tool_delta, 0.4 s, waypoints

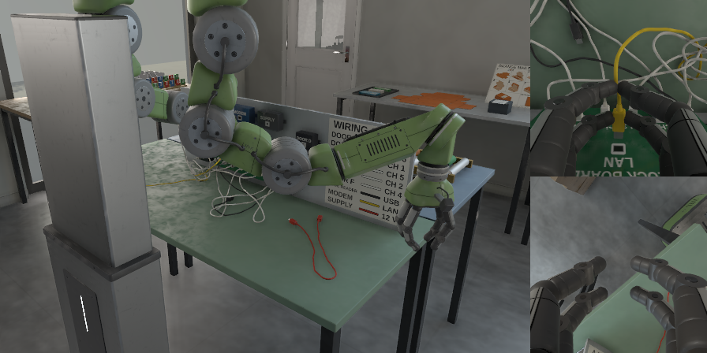R 340 479 821, 0 100 0, -100 0 -9, 24, tips 19 -20 147, 18 20 147, -18 20 147, -18 -20 147. L -140 522 1527, 1 100 0, -76 0 65, 0, tips 18 5 145, 18 -8 146, -18 -11 144, -18 12 145. Base. Camera 665, 0 37 93, 100 0 0

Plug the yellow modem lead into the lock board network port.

R501501500500500500501t500501500i500501500m500500500r500500500 L493501501500498500500t500471480i500543466m500540472r500457469
